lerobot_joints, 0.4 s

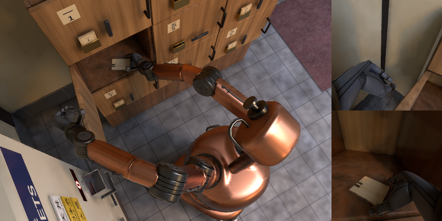R joints -26 81 -2 55 87 -24 -37, 687 170 20, 31 54 -79, 87 -49 1, 52, tips 13 -4 104, 13 84 105, 5 36 62, -9 33 56. L joints 30 -5 -8 101 36 21 4, 458 487 374, 69 -37 -61, -47 -88 0, 1, tips 13 -26 104, 14 -42 105, 5 -36 63, -8 -34 55. Torso joints 24. Camera -31 324 1471, 27 -13 -95, -48 -88 -1
{"right_j1.pos": -26.4, "right_j2.pos": 80.6, "right_j3.pos": -1.6, "right_j4.pos": 55.2, "right_j5.pos": 87.2, "right_j6.pos": -23.5, "right_j7.pos": -37.4, "right_grip.pos": 65, "right_thumb_x.pos": 12.9, "right_thumb_y.pos": -4.5, "right_thumb_z.pos": 104.3, "right_index_x.pos": 12.8, "right_index_y.pos": 84.3, "right_index_z.pos": 105.3, "right_middle_x.pos": 4.9, "right_middle_y.pos": 36.4, "right_middle_z.pos": 62.3, "right_ring_x.pos": -8.6, "right_ring_y.pos": 33.5, "right_ring_z.pos": 55.6, "left_j1.pos": 30.1, "left_j2.pos": -4.8, "left_j3.pos": -8.0, "left_j4.pos": 100.6, "left_j5.pos": 35.9, "left_j6.pos": 21.0, "left_j7.pos": 4.1, "left_grip.pos": 1, "left_thumb_x.pos": 13.0, "left_thumb_y.pos": -25.9, "left_thumb_z.pos": 104.3, "left_index_x.pos": 14.3, "left_index_y.pos": -42.0, "left_index_z.pos": 104.6, "left_middle_x.pos": 5.2, "left_middle_y.pos": -36.5, "left_middle_z.pos": 62.9, "left_ring_x.pos": -8.4, "left_ring_y.pos": -34.1, "left_ring_z.pos": 55.1, "t1.pos": 23.7}

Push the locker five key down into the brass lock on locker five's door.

{"right_j1.pos": -26.3, "right_j2.pos": 82.6, "right_j3.pos": -2.2, "right_j4.pos": 53.8, "right_j5.pos": 85.9, "right_j6.pos": -23.0, "right_j7.pos": -35.6, "right_grip.pos": 65, "right_thumb_x.pos": 12.8, "right_thumb_y.pos": -4.5, "right_thumb_z.pos": 104.3, "right_index_x.pos": 12.8, "right_index_y.pos": 83.7, "right_index_z.pos": 104.9, "right_middle_x.pos": 4.9, "right_middle_y.pos": 36.1, "right_middle_z.pos": 62.6, "right_ring_x.pos": -8.6, "right_ring_y.pos": 33.5, "right_ring_z.pos": 55.5, "left_j1.pos": 30.1, "left_j2.pos": -4.7, "left_j3.pos": -8.0, "left_j4.pos": 100.6, "left_j5.pos": 35.9, "left_j6.pos": 21.0, "left_j7.pos": 4.1, "left_grip.pos": 0, "left_thumb_x.pos": 13.0, "left_thumb_y.pos": -33.9, "left_thumb_z.pos": 104.3, "left_index_x.pos": 14.3, "left_index_y.pos": -42.1, "left_index_z.pos": 104.7, "left_middle_x.pos": 5.2, "left_middle_y.pos": -37.2, "left_middle_z.pos": 62.3, "left_ring_x.pos": -7.7, "left_ring_y.pos": -34.1, "left_ring_z.pos": 55.4, "t1.pos": 23.7}
